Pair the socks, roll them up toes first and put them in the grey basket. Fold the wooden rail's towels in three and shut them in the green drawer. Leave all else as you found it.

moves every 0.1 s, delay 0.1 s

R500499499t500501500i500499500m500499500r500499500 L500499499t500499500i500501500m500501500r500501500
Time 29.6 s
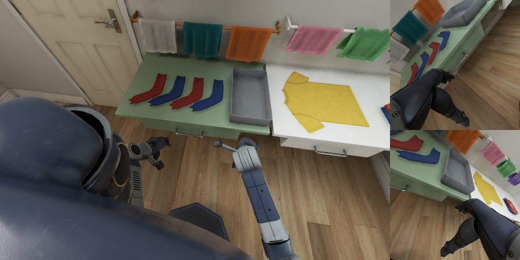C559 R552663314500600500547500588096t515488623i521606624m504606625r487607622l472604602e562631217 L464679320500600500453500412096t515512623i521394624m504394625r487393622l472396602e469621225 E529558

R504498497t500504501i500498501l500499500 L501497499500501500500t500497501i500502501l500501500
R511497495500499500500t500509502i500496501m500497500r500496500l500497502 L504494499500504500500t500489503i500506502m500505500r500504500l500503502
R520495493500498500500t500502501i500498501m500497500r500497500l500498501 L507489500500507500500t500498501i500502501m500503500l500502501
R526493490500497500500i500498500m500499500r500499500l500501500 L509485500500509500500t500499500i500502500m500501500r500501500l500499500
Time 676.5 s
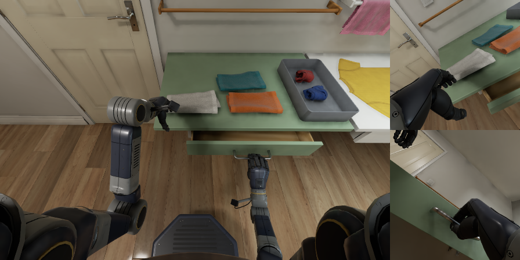C556 R566667322499523597499403523000t515543623i517554625m505552624r487557621l472559609e550629216 L478619340520598508501508400072t515497625i521409626m504409625r487409622l472408608e456629260 E500555

R501499484
R501499483
R501499483
R501499484
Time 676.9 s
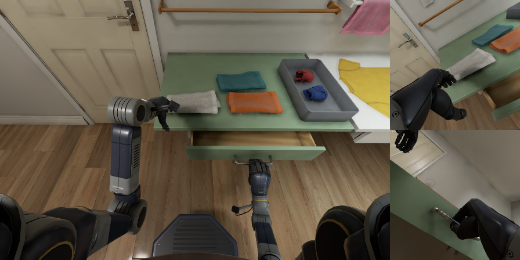C556 R566667316499523597499403523000t515543623i517554625m505552624r487557621l472559609e550628213 L478619340520598508501508400072t515497625i521409626m504409625r487409622l472408608e456629260 E500555

R501499484
R501499483
R501499483
R501499484
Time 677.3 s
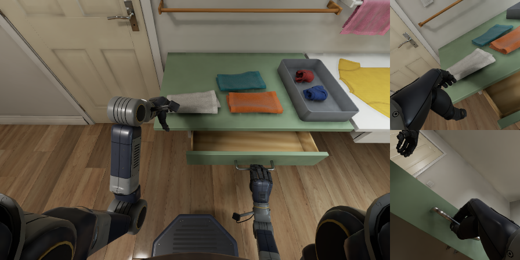C556 R566667309499523597499403523000t515543623i517554625m505552624r487557621l472559609e548626209 L478619340520598508501508400072t515497625i521409626m504409625r487409622l472408608e456629260 E500555

R501499484
R501499484
R501499483
R501499483
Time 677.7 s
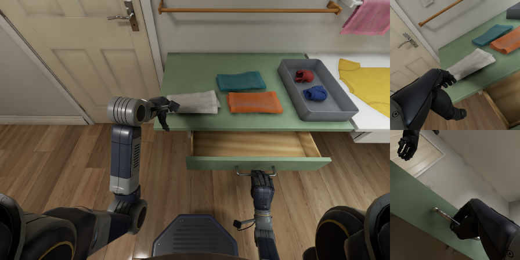C556 R566667303499523597499403523000t515543623i517554625m505552624r487557621l472559609e548624206 L478619340520598508501508400072t515497625i521409626m504409625r487409622l472408608e456629260 E500555

R501499484
R501499484
R501499484
R501499484
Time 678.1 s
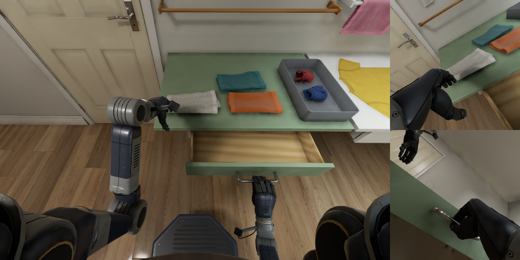C556 R566667296499523597499403523000t515543623i517554625m505552624r487557621l472559609e547622202 L478619340520598508501508400072t515497625i521409626m504409625r487409622l472408608e456629260 E500555

R501499486
R501499488
R501499491
hold
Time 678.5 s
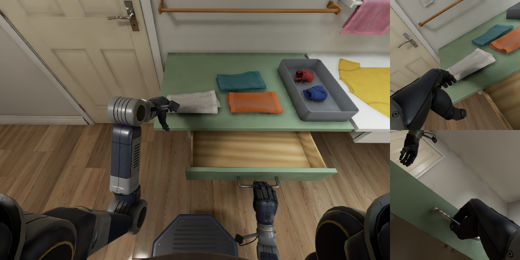C556 R566667292499523597499403523000t515543623i517554625m505552624r487557621l472559609e546621200 L478619340520598508501508400072t515497625i521409626m504409625r487409622l472408608e456629260 E500555

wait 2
R501499497
R501499494
R501499493
R501499492
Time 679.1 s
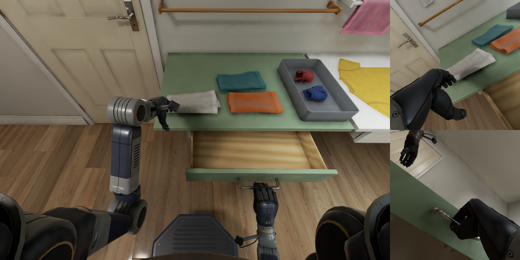C556 R566667291499523597499403523000t515543623i517554625m505552624r487557621l472559609e546621199 L478619340520598508501508400072t515497625i521409626m504409625r487409622l472408608e456629260 E500555

R501499492
R501499493
R501499493
R501499493
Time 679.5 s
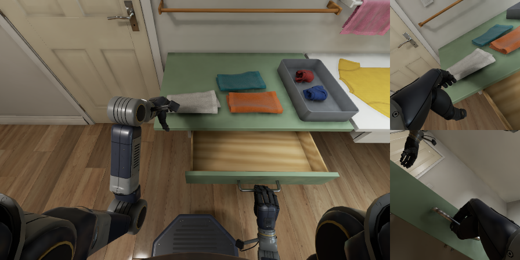C556 R566667288499523597499403523000t515543623i517554625m505552624r487556621l472559609e546620198 L478619340520598508501508400072t515497625i521409626m504409625r487409622l472408608e456629260 E500555

R501499493
R501499492
R501499492
R501499492
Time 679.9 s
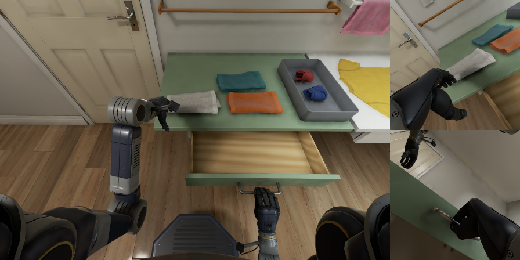C556 R566667285499523597499403523000t515543623i517554625m505552624r487556621l472559609e546619197 L478619340520598508501508400072t515497625i521409626m504409625r487409622l472408608e456629260 E500555

R501499493
R501499493
R501499493
R501499492
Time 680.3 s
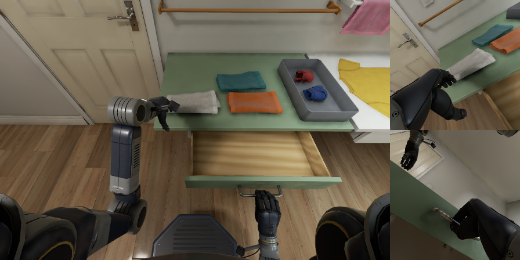C556 R566667283499523597499403523000t515543623i517554625m505552624r487556621l472559609e546618196 L478619340520598508501508400072t515497625i521409626m504409625r487409622l472408608e456629260 E500555

R501499492
R501499492
R501499493
R501499493
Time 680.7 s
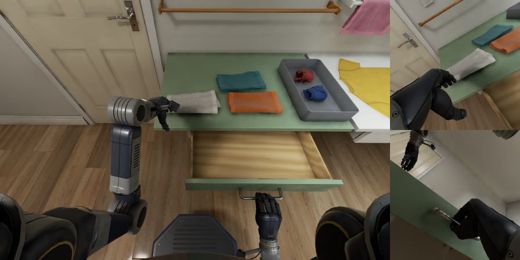C556 R566667280499523597499403523000t515543623i517554625m505552624r487556621l472559609e546618195 L478619340520598508501508400072t515497625i521409626m504409625r487409622l472408608e456629260 E500555

R501499492
R501499492
R502499493
R502499493
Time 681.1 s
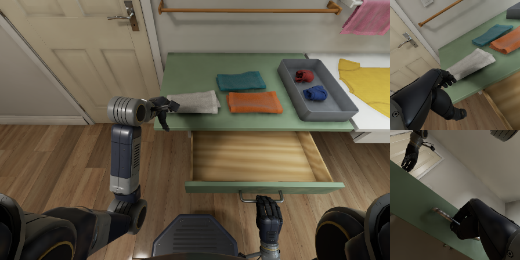C556 R566667278499523597499403523000t515543623i517554625m505552624r487556621l472559609e546617195 L478619340520598508501508400072t515497625i521409626m504409625r487409622l472408608e456629260 E500555

R501499493
R501499492
R501499492
R501499492
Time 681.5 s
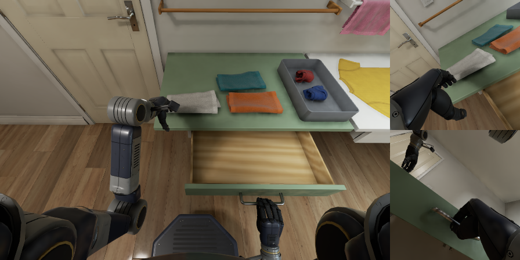C556 R566667275499523597499403523000t515543623i517554625m505552624r487556621l472559609e546616194 L478619340520598508501508400072t515497625i521409626m504409625r487409622l472408608e456629260 E500555

R501499492
R501499493
R501499493
R501499492
